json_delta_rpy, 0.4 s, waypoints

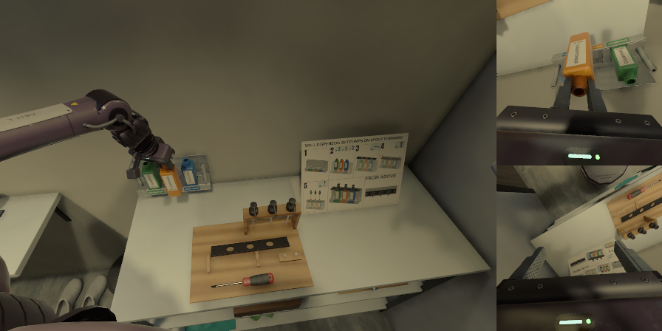R 414 -300 598, 0 0 -100, 0 100 0, 110. L 540 420 273, 34 1 -94, -5 100 0, 23. Base. Head 16 47. Camera 132 24 813, 65 19 -73, 28 -96 0

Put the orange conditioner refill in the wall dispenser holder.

{"right": {"position": {"x": -0.4, "y": 0.0, "z": -0.1}, "rotation": {"roll": 0.1, "pitch": 0.0, "yaw": 0.0}}, "left": {"position": {"x": 56.0, "y": 51.2, "z": -22.2}, "rotation": {"roll": 0.0, "pitch": -0.1, "yaw": -0.7}, "grip": 0.00}, "base": {"forward": 0.0, "left": 0.1, "turn_left": 0.0}}
